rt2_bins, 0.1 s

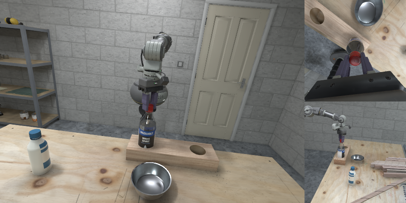R 536 -453 245, 0 0 -100, 2 -100 0, 34. Camera 986 -848 484, -70 63 -34, 64 76 9

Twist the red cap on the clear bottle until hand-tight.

0 128 128 128 128 128 128 87
